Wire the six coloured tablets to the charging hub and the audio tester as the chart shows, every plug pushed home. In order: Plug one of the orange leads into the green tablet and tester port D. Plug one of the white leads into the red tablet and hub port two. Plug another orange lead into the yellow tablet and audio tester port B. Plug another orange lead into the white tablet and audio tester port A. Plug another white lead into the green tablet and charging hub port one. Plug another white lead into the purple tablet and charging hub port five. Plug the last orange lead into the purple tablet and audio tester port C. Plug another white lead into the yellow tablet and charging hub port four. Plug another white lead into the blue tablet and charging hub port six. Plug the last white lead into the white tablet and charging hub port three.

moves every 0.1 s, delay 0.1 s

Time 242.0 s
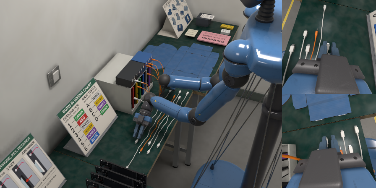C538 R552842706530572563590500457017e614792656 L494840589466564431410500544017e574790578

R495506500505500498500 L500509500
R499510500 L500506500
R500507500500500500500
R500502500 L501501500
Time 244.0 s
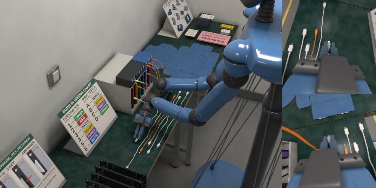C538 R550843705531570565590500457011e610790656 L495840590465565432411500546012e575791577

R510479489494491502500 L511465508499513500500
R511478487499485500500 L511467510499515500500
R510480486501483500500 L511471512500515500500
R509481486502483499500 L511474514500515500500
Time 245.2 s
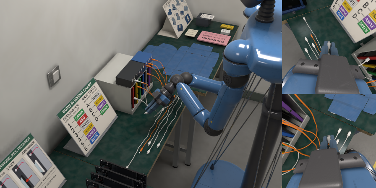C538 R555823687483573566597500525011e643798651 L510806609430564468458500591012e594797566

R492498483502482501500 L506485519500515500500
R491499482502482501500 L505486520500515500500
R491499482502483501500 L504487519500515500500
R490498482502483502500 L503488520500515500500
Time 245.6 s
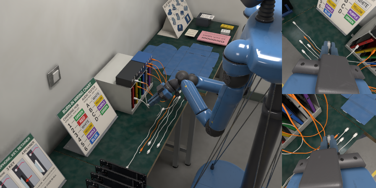C538 R552822679464570561586500550011e650798651 L513799617425564485481500598012e595797566

R490498482502482502500 L502489520500515500500
R490499482502482502500 L502489520500515500500
R489499483501482502500 L501490520500515500500
R487499484501483502500 L501490520501515500500
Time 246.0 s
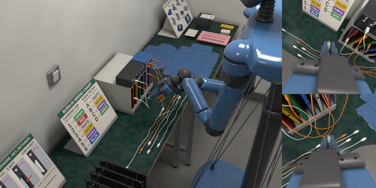C538 R547821671447567552570500572011e656798652 L514794626424564503504500600012e595797566

R482498486501483502500 L500490520501515500500
R476498490501483501500 L499490521500515500500
R467499499501487501500 L495491522500514500500
R460500508500492501500 L490494523500514500500
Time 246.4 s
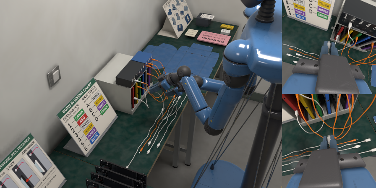C538 R539820664434565537548500587011e656798652 L514790636426564521527500596012e593797568

R458500515500496501500 L480499523500510500500
R458499518 L471503520500505500500
R459499519 L469504517
R462500518 L471503514
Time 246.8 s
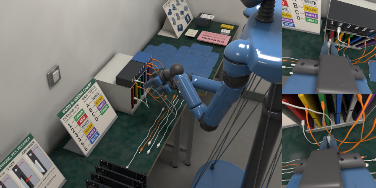C538 R521821670430564532541500591011e640798651 L506789646430565531541500591012e587795574

R471499514 L477501510
R481499510 L485500507
R489499505 L492499504
R496499502 L497499501
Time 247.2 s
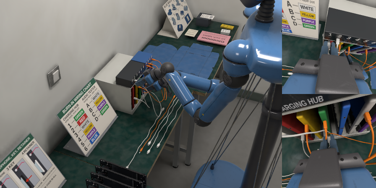C538 R507821676430564532541500591011e627796652 L495790651430564531541500591012e581792579

hold
hold
hold
hold
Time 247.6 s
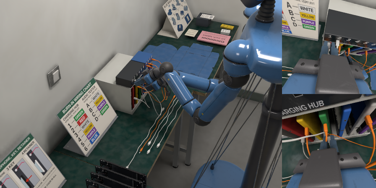C538 R506820677430564532542500591011e626796653 L494790651430564531541500591012e580791580

hold
hold
hold
hold
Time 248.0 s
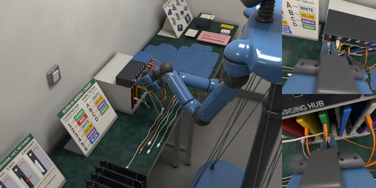C538 R506820677430564532542500591011e626796653 L494790651430564531541500591012e580791580

R499500500
hold
hold
hold
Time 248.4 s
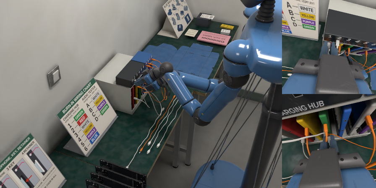C538 R506820677430564532542500591011e626796653 L494790651430564531541500591012e580791580

hold
R510500495
R521500491
R527499488
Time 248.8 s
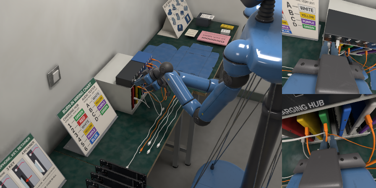C538 R507821676430564532542500591011e627796652 L494790651430564531541500591012e580791580

R529499486
R525500488
R517500492
R509500496
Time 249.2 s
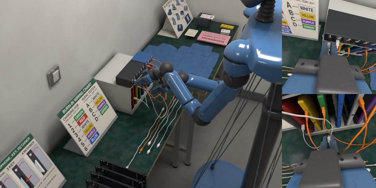C538 R519820671430564532542500591011e639798651 L494790651430564531541500591012e580791580

hold
R501501500
hold
hold
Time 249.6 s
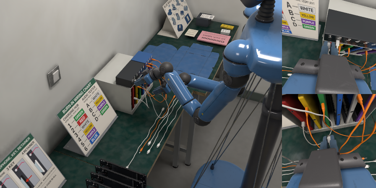C538 R522820670430564532542500591011e641798651 L494790651430564531541500591012e580791580

hold
hold
hold
R500499499
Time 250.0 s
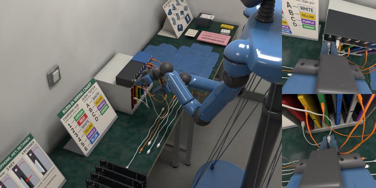C538 R522821670430564532542500591011e642798651 L494790651430564531541500591012e580791580

hold
hold
hold
R491500496
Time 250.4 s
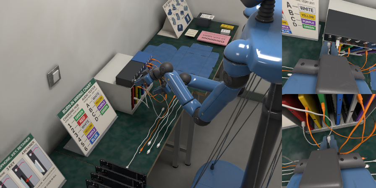C538 R522820669430564532542500591011e641798651 L494790651430564531541500591012e580791580

R481500492
R476500494
R474500499
R474500505
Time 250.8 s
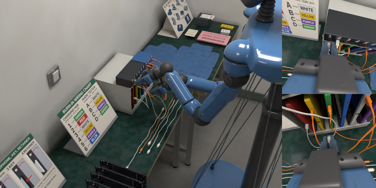C538 R515821667430564532542500591011e635798651 L494790651430564531541500591012e580791580

R477499511
R485499515
R494499516
R501499515
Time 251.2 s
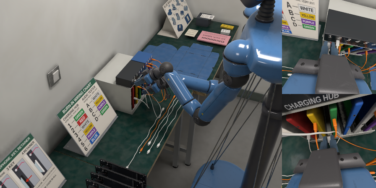C538 R505821671430564532542500591011e625796651 L494790651430564531541500591012e580791580

R504500512
R504500508
hold
hold
